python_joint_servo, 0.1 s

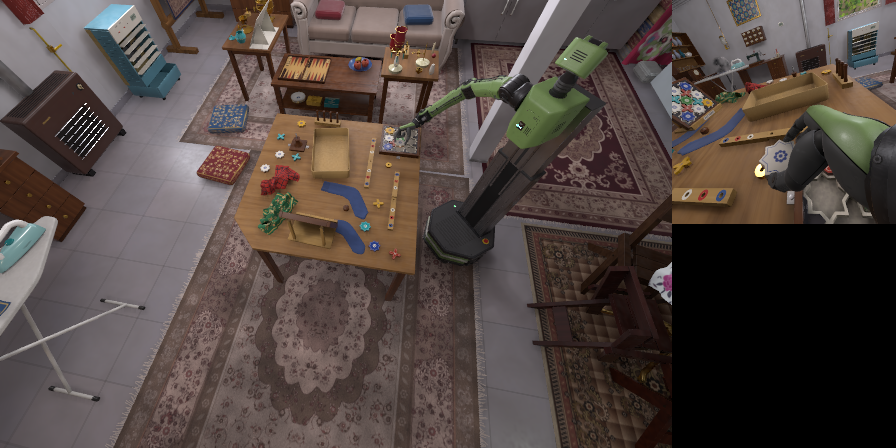R joints -29 54 67 20 118, 363 -526 129, 57 51 -65, 67 -74 0, 32, tips 16 15 124, 16 80 125, 6 45 63, -11 43 56. Torso joints 838. Base. Camera 1335 518 1482, -20 -45 -87, -89 46 -3
arm.servo_j([-0.513, 0.939, 1.177, 0.343, 2.064])
arm.gripper.move(0.032)
arm.move_thumb(0.016, 0.015, 0.124)
arm.move_index(0.016, 0.080, 0.125)
arm.move_middle(0.006, 0.045, 0.063)
arm.move_ring(-0.011, 0.043, 0.056)
torso.move(0.838)
base.move(0.000, 0.000, 0.000)

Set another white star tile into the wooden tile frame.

arm.servo_j([-0.509, 0.925, 1.158, 0.331, 2.061])
arm.gripper.move(0.017)
arm.move_thumb(0.018, 0.033, 0.121)
arm.move_index(0.017, 0.062, 0.122)
arm.move_middle(0.006, 0.044, 0.063)
